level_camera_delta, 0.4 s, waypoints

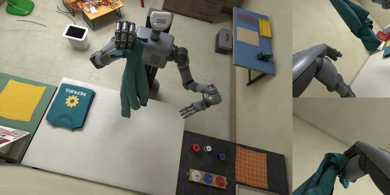R -7 435 353, -4 -9 -99, 0 -100 9, 2, tips 15 40 122, 25 58 125, 6 58 129, -13 48 121. L 391 999 323, -63 71 -33, 63 71 32, 96, tips 17 13 122, 29 -106 123, 6 -107 125, -18 -107 121. Base. Camera 1324, 12 92 38, 99 -13 0

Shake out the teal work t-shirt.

R508488507500500501498t507537478i498476488m500478488r500501500 L505499504500500501500 B500500501
